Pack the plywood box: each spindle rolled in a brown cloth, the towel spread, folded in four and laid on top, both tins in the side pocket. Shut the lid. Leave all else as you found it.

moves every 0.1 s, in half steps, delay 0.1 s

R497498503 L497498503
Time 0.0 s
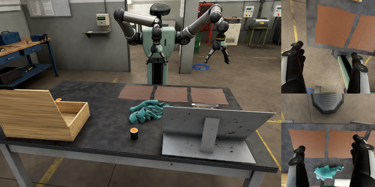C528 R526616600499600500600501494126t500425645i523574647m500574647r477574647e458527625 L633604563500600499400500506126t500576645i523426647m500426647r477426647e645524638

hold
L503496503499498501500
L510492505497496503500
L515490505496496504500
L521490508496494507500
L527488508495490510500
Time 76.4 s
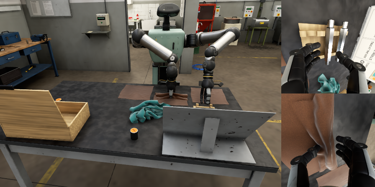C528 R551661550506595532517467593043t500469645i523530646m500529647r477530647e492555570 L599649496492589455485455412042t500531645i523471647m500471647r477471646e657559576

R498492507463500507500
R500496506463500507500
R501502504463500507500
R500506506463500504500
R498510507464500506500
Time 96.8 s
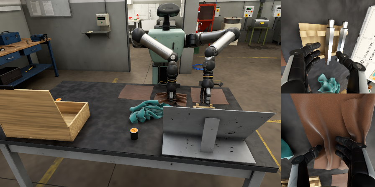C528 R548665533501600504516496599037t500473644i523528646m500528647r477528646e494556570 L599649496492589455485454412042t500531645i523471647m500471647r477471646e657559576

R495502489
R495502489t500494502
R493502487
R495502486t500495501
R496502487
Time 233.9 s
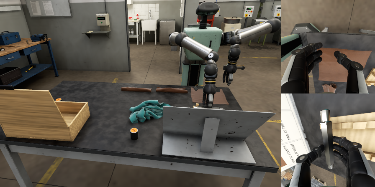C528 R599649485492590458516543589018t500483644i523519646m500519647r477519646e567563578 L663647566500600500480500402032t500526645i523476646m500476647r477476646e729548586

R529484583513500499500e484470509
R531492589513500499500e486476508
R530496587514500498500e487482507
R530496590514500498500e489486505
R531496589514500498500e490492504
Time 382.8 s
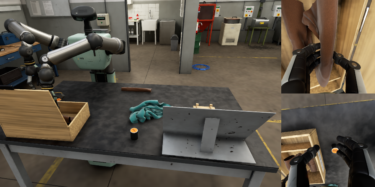C528 R320626524500600499516501599047t500467645i523531647m500531647r477531647e275536581 L364644457494594467484466407018t500515643i523478646m500479646r477481646e428555524

hold
hold
hold
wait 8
L504500502
L503506500
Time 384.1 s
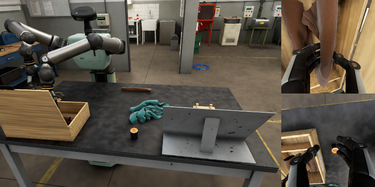C528 R320626524500600499516501599047t500467645i523531647m500531647r477531647e275536581 L364644457494594467484466407018t500515643i523478646m500479646r477481646e428555524

L504514499
L503520497
L504522499
L503522500
L501520501
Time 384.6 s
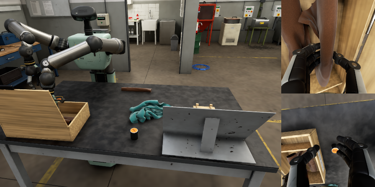C528 R320626524500600499516501599047t500467645i523531647m500531647r477531647e275536581 L365651456494594467484466407018t500515643i523478646m500479646r477481646e427560523

L501520504503500500500
L503520506504500499500
L504518507504500499500
L504516513506500500500
L505512514507500499500
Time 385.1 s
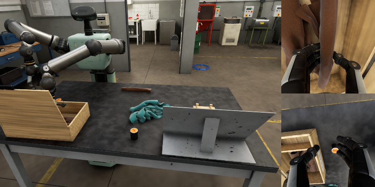C528 R319626524500600499516501599047t500467645i523531647m500531647r477531647e275536581 L364657457495595470484470406018t500515643i523478646m500479646r477481646e425564522

L505508514507500499500
L502506514506500500500
hold
L504496507501500499500
hold
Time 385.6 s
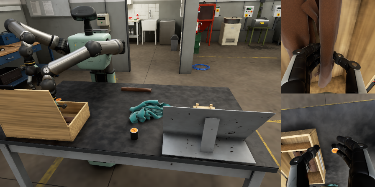C528 R320626524500600499516501599047t500467645i523531647m500531647r477531647e275536581 L365660459496597474484474405018t500515643i523478646m500479646r477481646e425566522

L503494503
hold
hold
L504496507503500500500
L505496511504500499500
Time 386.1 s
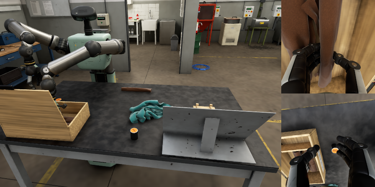C528 R320626524500600499516501599047t500467645i523531647m500531647r477531647e275536581 L365660460496597475483475405018t500515643i523478646m500479646r477481646e424566522

L504496513506500500500
L502496514506500500500
L505496514507500499500
L505496514507500499500
L504496513504500499500
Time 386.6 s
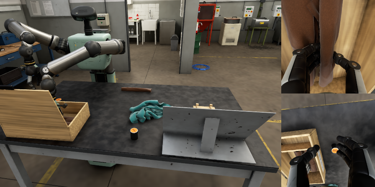C528 R320626524500600499516501599047t500467645i523531647m500531647r477531647e275536581 L365661463497598481483481403018t500515643i523478646m500479646r477481646e423566523

L502496514504500499500
L504496516507500499500
L504498516507500499500
L504498516507500499500
L504496516507500499500
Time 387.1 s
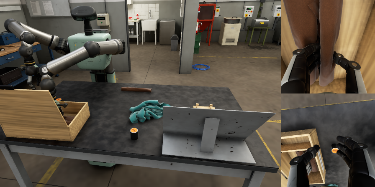C528 R320626524500600499516501599047t500467645i523531647m500531647r477531647e275536581 L365661466498599487483486402018t500515643i523479646m500480646r477481646e422567523

L504496513506500500500
L504496510503500500500
hold
L503496506501500499500
hold
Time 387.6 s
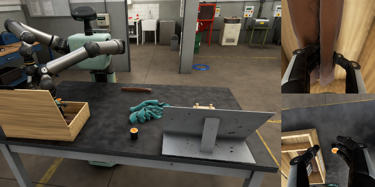C528 R320626524500600499516501599047t500467645i523531647m500531647r477531647e275536581 L366661467498599490483490402018t500515643i523479646m500480646r477481646e421567523

hold
hold
hold
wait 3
L504496507501500501500
L504496510503500500500
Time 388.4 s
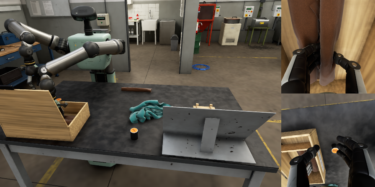C528 R320626524500600499516501599047t500467645i523531647m500531647r477531647e275536581 L366661467499600490483490402018t500515643i523479646m500480646r477481646e421567523

L505496511
L504496510503500500500
L504496510503500500500
L502498511503500500500
L504498513503500500500
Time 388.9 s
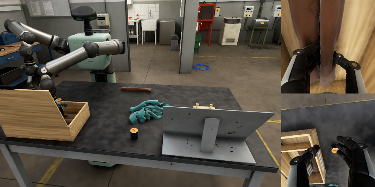C528 R320626524500600499516501599047t500467645i523531647m500531647r477531647e275536581 L366661469499600493482493402018t500515643i523479646m500480646r477481646e421567523

L504500513
L504502510501498499500
L504504510
L503504509
L503494503i500514496
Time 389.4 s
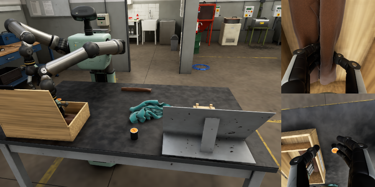C528 R320626524500600499516501599047t500467645i523531647m500531647r477531647e275536581 L366662471499600495483495402018t500515643i523480646m500480646r477481646e421568523

hold
hold
Lr500514495
hold
hold
L503500503
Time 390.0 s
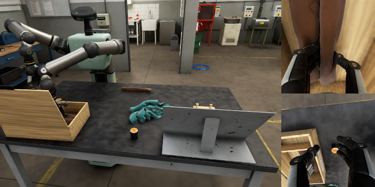C528 R320626524500600499516501599047t500467645i523531647m500531647r477531647e275536581 L366662470499600495483495402018t500515643i523479646m500480646r477481646e420568524

Lt500482491i500511496m500511496r500510496
L504498502t500497498i500502499m500502499r500500499
Lt500512501i500493500m500492500r500491500
Lt500516502i500491500m500491500r500489500
Lt500516502i500489501m500490501r500489501
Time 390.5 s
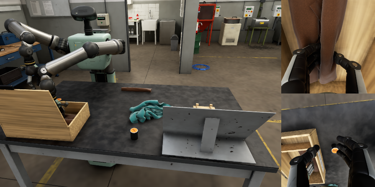C528 R319626524500600499516501599047t500467645i523531647m500531647r477531647e275536581 L366662470500600495483495402026t500521643i523477646m500477646r477478646e420568524

Li500491501m500491501r500490501
Lt500505501i500493501m500493501
Lt500501500i500494500m500495500r500495500
Lt500499500
L503500503
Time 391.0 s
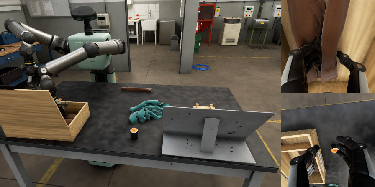C528 R320626524500600499516501599047t500467645i523531647m500531647r477531647e275536581 L366662470500600495483495402047t500533645i523468646m500468647r477468647e420568524

Li500498501m500499500r500499500
Li500499501
L501498501i500500501m500501500r500501500
hold
L503500503i500501500m500501500r500501500
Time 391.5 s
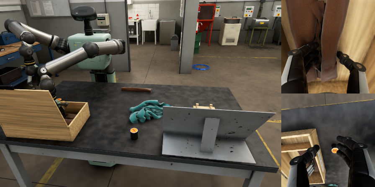C528 R320626524500600499516501599047t500467645i523531647m500531647r477531647e275536581 L366662470500600495483495402047t500532645i523467647m500468647r477468647e420568524

Lm500502500r500502500
Li500501500r500502500
Li500501500m500502500r500502500
hold
Li500502500
L501492501
L501480501
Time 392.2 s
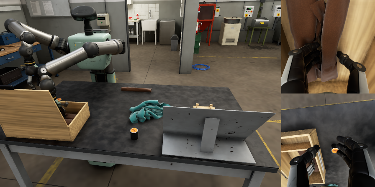C528 R320626524500600499516501599047t500467645i523531647m500531647r477531647e275536581 L366661470500600495483495402044t500532645i523470647m500470647r477470647e420568524

L503466503
L504452504
L507438504
L508426503
L514422506501498501500
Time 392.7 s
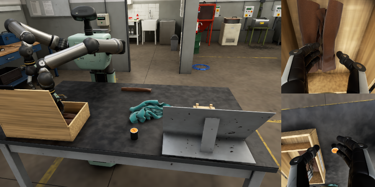C528 R320626524500600499516501599047t500467645i523531647m500531647r477531647e275536581 L367648470499600494483494402044t500532645i523470647m500470647r477470647e422559525

L522420512
L542432521500496500500
L560446529500496500500e568444502
L574460535503496500500e582446505
L581462539
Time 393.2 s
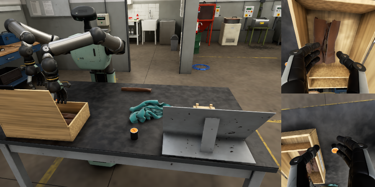C528 R320626524500600499516501599047t500467645i523531647m500531647r477531647e275536581 L378631476499600495486495401044t500532645i523470647m500470647r477470647e438545526

L581470542503498500500
L579482544
L579494546504500499500
L579502549
L580508551503502500500
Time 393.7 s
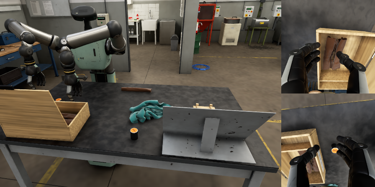C528 R320626524500600499516501599047t500467645i523531647m500531647r477531647e275536581 L400628487499600497487496401044t500532645i523470647m500470647r477470647e463539528

L580510551503504500500
L580510551e579500522
L578510551501502499500
L578510551501502499500
L573510549504502499500
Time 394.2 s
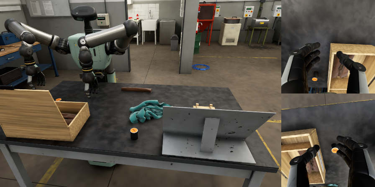C528 R320626524500600499516501599047t500467645i523531647m500531647r477531647e275536581 L421631500499600498485497401044t500532645i523470647m500470647r477470647e486540535

L568510543
L561508539503502500500
L550506533
L540506528501502499500
L530504524e522500518
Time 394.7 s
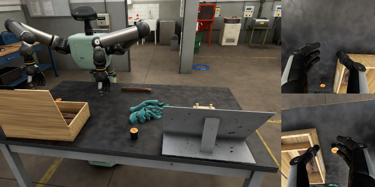C528 R320626524500600499516501599047t500467645i523531647m500531647r477531647e275536581 L437633510499600499483499401044t500532645i523470647m500470647r477470647e502544542

L522502518e514492517
L512500510e507492510
hold
L501498501
hold
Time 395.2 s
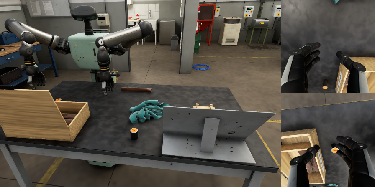C528 R320626524500600499516501599047t500467645i523531647m500531647r477531647e275536581 L440634512500600500483500402044t500532645i523470647m500470647r477470647e504543545

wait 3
L499500501
hold
hold
L500498503
hold
B499500500
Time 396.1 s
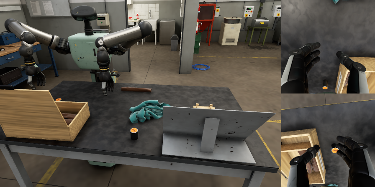C528 R320626524500600499516501599047t500467645i523531647m500531647r477531647e275536581 L440634512500600500483500401044t500532645i523470647m500470647r477470647e504543545

B493503500
B483507500
B472512500
B462516500
B452520499
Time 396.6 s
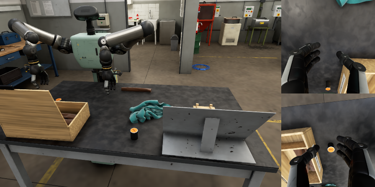C528 R326627533501600499516500599047t500467645i523531647m500531647r477531647e281536592 L445634521500600500483500401044t500532645i523470647m500470647r477470647e510543555

B446523499
B443525499
B441525500
B441525500
B444524499
